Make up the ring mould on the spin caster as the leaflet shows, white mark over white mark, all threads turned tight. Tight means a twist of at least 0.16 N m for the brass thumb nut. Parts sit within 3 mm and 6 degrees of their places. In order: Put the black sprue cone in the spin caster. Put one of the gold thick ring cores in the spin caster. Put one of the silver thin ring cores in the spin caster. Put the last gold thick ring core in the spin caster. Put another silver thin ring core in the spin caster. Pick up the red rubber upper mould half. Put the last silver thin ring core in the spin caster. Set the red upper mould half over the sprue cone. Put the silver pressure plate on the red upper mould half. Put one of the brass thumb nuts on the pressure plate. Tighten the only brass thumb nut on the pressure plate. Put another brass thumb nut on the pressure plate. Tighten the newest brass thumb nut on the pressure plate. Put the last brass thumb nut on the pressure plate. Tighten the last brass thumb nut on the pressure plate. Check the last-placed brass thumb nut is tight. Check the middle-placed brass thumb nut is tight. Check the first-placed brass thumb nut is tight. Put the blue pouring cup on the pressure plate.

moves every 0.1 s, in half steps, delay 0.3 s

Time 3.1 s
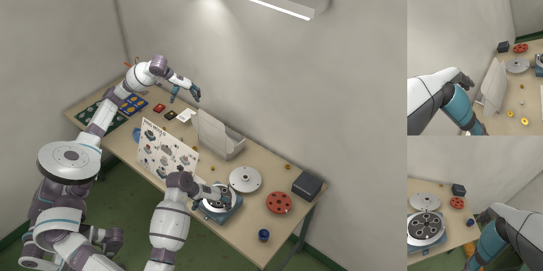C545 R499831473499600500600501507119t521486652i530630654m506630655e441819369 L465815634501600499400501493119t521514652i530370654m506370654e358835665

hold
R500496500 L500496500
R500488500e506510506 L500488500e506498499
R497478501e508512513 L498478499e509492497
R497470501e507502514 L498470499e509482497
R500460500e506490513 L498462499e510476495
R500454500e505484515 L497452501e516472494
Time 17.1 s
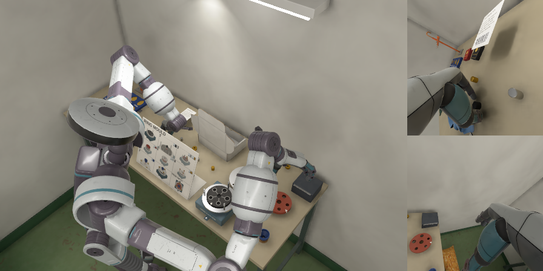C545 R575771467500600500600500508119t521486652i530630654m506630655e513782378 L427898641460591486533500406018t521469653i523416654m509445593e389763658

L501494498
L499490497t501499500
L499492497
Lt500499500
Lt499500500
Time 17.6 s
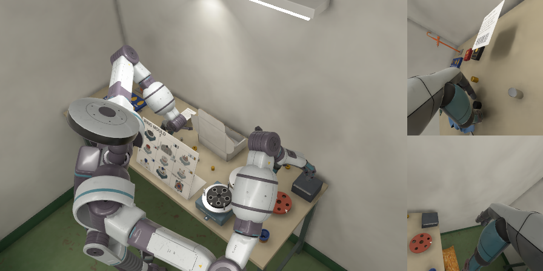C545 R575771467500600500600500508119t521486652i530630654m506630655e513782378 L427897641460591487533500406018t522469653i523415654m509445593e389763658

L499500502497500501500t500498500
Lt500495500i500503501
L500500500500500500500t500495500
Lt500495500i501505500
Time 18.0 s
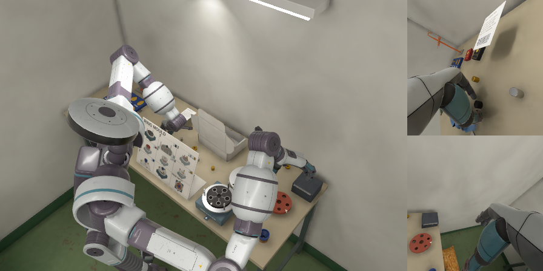C545 R575771467500600500600500508119t521486652i530630654m506630655e513782378 L427897640460591486533500406017t521468653i523415654m509445593e389762658

Lt500496500i501507500
Lt500496500i501506500
Lt499496500i500506500
Lt500499499i500503499
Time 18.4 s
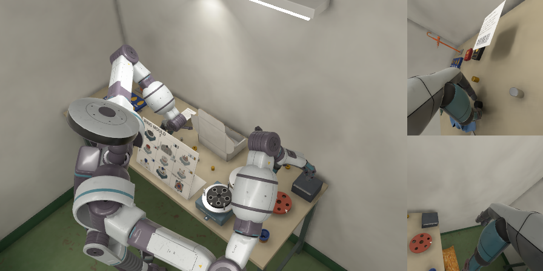C545 R575771467500600500600500508119t521486652i530630654m506630655e513782378 L427897640460591486533500406008t522462653i524421655m509445593e389762658

Lt501495498i501506498m500500499
Lt501491497i501510497m500501496
Lt501488497i502511497
Lm500500496
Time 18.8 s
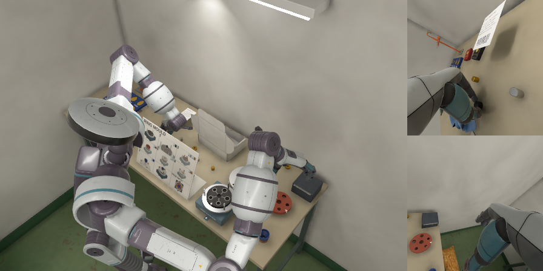C545 R575771467500600500600500508119t521486652i530630654m506630655e513782378 L427897640460591486533500406005t522461653i524424655m509445592e389762658

Li502511497m500500496
Lm500500496
Lm500500496
hold
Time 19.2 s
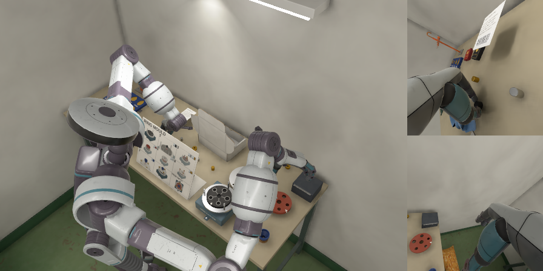C545 R575771467500600500600500508119t521486652i530630654m506630655e513782378 L427897640460591486533500406004t521460653i524425655m509446587e389762658

Lm500500496
hold
Lt502489497m500500497
L500498500m500499498
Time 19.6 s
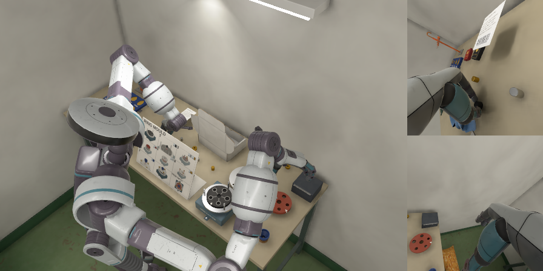C545 R575771467500600500600500508119t521486652i530630654m506630655e513782378 L427897640460591486533500406004t521460653i524425655m509446583e389762658

L505482496
L517466489500502500500
L541464470500504500500
L566470450500506500500
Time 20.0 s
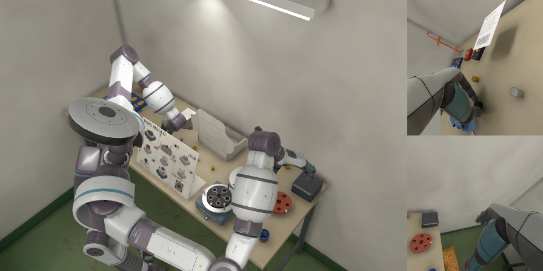C545 R575771467500600500600500508119t521486652i530630654m506630655e513782378 L427895640460591486533500406005t522460653i524425655m509445580e389761658

L583478439500506500500
L589484434499506502500
L591486433499508502500
L588488435500508500500
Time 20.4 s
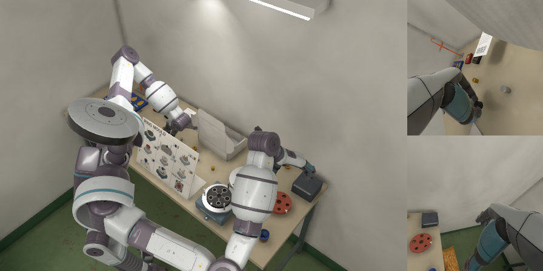C545 R575771467500600500600500508119t521486652i530630654m506630655e513782378 L439888631460591488529500404005t522460653i524425655m509445580e392768658

L565492452
L539496470500502500500
L525496480499502502500
L522496481
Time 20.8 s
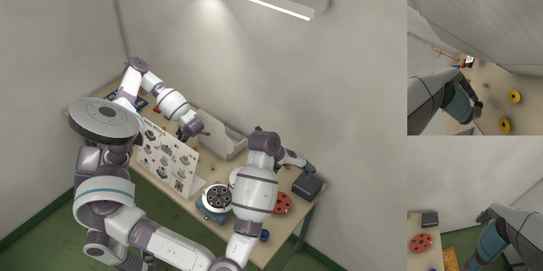C545 R575771467500600500600500508119t521486652i530630654m506630655e513782378 L456885619460591489525500403005t522460653i524425655m509445579e402786658

L523496479500502500500e522522495
L525498480e529514495
L525498480500502500500e534506496
L526498479500502500500e537498498
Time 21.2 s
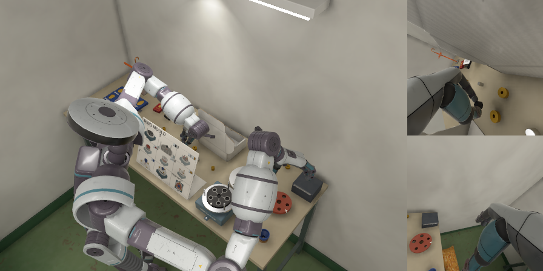C545 R575771467500600500600500508119t521486652i530630654m506630655e513782378 L461884614459591490524500403005t522460653i524425655m509445580e406792657

L525494476500502500500e543494497
L526494474500504500500e547494495
L527496473e548496493
L527494473e546496492
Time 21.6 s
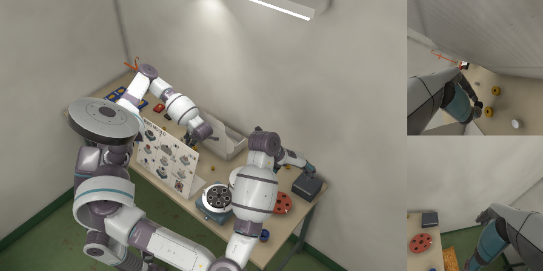C545 R575771467500600500600500508119t521486652i530630654m506630655e513782378 L467883610459591491522500403005t522460653i524425655m509445579e414792656

L530494469499502502500e549496491
L540492457500504500500e566494486
L550490442500506500500e586492477
L559488428500506500500e601492470
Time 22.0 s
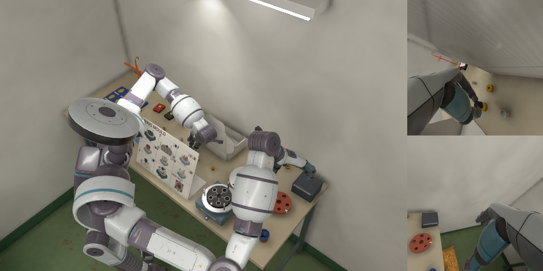C545 R575771467500600500600500508119t521486652i530630654m506630655e513782378 L473882604458591492520500402005t522460653i524425655m509445579e425791654

L562484416500506500500e610492459
L560484408499508502500e617486452
L556482403497508501500e622470441
L548484400498508499500e623456432
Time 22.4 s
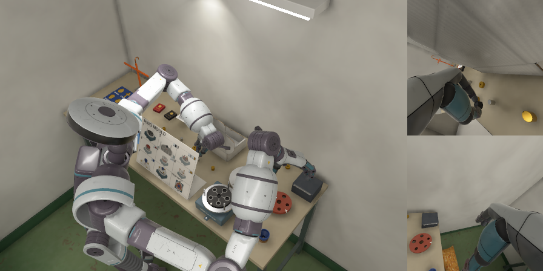C545 R575772467500600500600500508119t521486652i530630654m506630655e513782378 L484880589458591494516500401005t522460653i524425655m509445580e446790648

L545482398500508500500e623442420
L540484395500506500500e621436409
L535484394500506500500e612432401
L533484395499506502500e597450403
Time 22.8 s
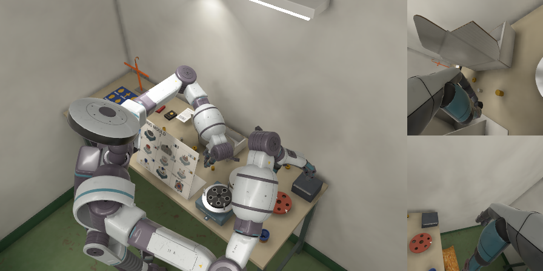C545 R575771467500600500600500508119t521486652i530630654m506630655e513782378 L495876567458591496509500400005t522460653i524425655m509445579e472781633

L534482393497506501500e587454396
L530486395497508501500e575470399
L531484401498508499500e561482406
L526490409500506500500e554476406
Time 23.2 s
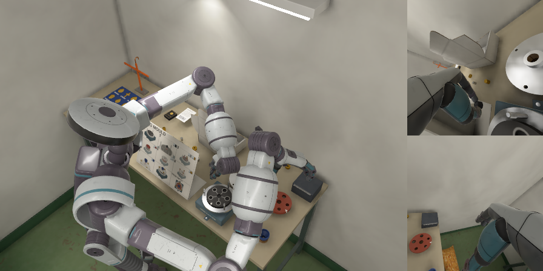C545 R575772467499600500600501508119t521486652i530630654m506630655e513782378 L502873544457590498505500400005t522460653i524425655m509445580e495769611

L522494422e544472414
L517502442498502499500t503488497m500499499e528490439
L507516471
L503520492497502501500
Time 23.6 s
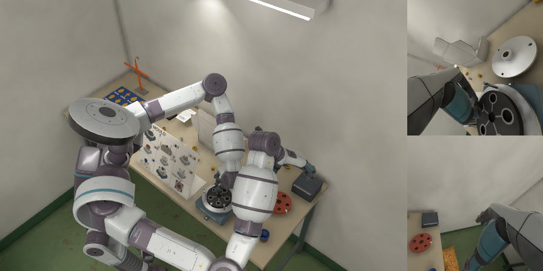C545 R575771467500600500600500508119t521486652i530630654m506630655e513782378 L508870525458591501500501400005t522460653i524425655m509445579e507763590

hold
hold
L500500500
hold
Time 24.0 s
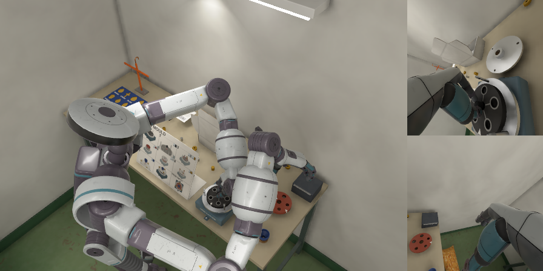C545 R575771467500600500600500508119t521486652i530630654m506630655e513782378 L509873521457590500499500400005t523460653i524425655m509444579e509765586

L501500498501500498500
L503500495
L503498495
L502498497
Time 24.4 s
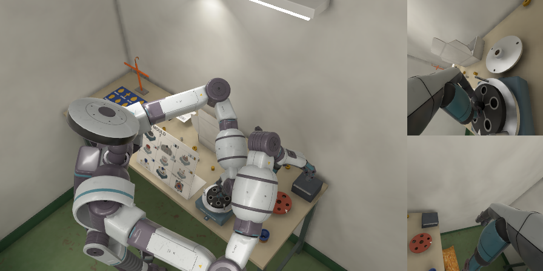C545 R575771467500600500600500508119t521486652i530630654m506630655e513782378 L509873520458591500499500400005t523460653i524425655m509444579e509765586

L501498498
hold
hold
hold
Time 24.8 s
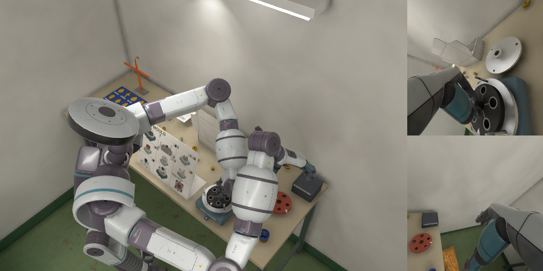C545 R575771467500600500600500508119t521486652i530630654m506630655e513782378 L509873520458591501499500400005t523460653i524425655m509444579e509765585

hold
L499502502
L499504502
L499508502
L500508500t501489497
L500510500
L500498500
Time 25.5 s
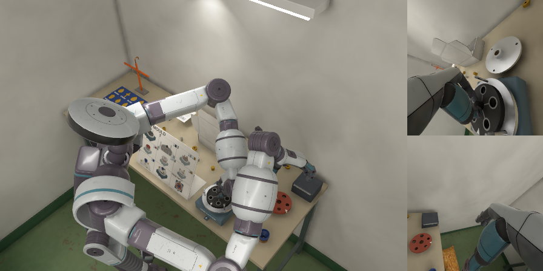C545 R575771467500600500600500508119t521486652i530630654m506630655e513782378 L509873520458591501499500400005t523460653i524425655m509444579e509766586

hold
hold
hold
hold
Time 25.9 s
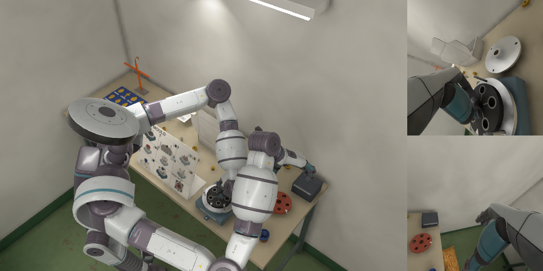C545 R575771467500600500600500508119t521486652i530630654m506630655e513782378 L509874520458591501499500400005t523460653i524425655m509444579e509766585

hold
L499496502
L499494502
hold
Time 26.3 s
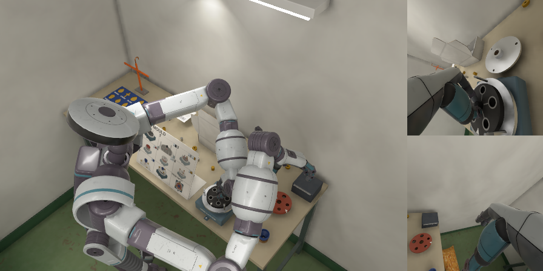C545 R575771467500600500600500508119t521486652i530630654m506630655e513782378 L509874520458591501499500400005t523460653i524425655m509444579e509766585

L500498500
hold
hold
hold
L500502500
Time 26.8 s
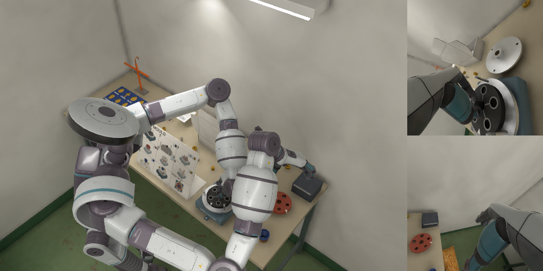C545 R575771467500600500600500508119t521486652i530630654m506630655e513782378 L509873520458591501499500400005t523460653i524425655m509444579e509765586

L502504501
L501504503
L501506503
L500508500
L500500500
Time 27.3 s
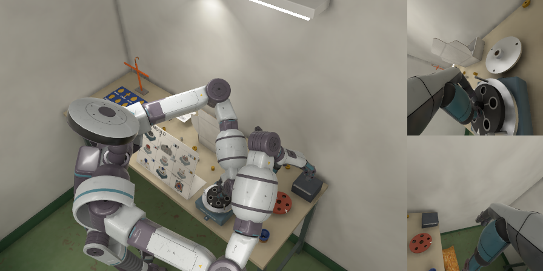C545 R575771467500600500600500508119t521486652i530630654m506630655e513782378 L509873520458591501499500400005t522460653i524425655m509444579e509766586

hold
hold
hold
hold
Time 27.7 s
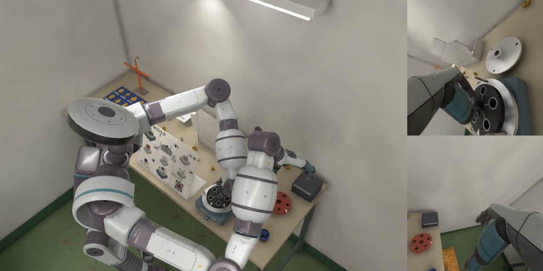C545 R575772467500600500600500508119t521486652i530630654m506630655e513782378 L509873520458591501499500400005t522460653i524425655m509444579e509766586

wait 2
L501500498
L502500497501500503500
hold
L499502497500500500500
L500506500
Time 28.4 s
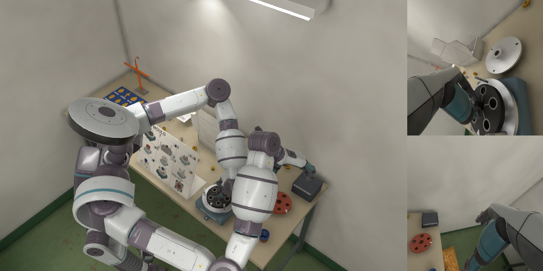C545 R575771467500600500600500508119t521486652i530630654m506630655e513782378 L509873520458591501499500400005t522460653i524425655m509444579e509766585

L500510500
L500508500
L500504500
L500500500
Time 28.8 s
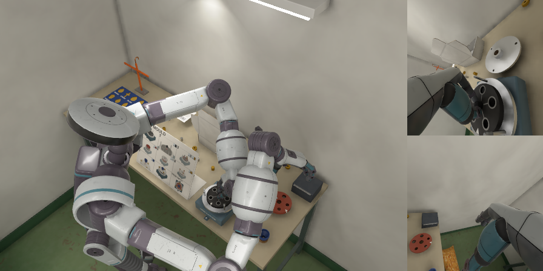C545 R575771467500600500600500508119t521486652i530630654m506630655e513782378 L510874520457590501499500400005t522460653i524425655m509444579e509767585

hold
hold
hold
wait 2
Lt501494498i501506498
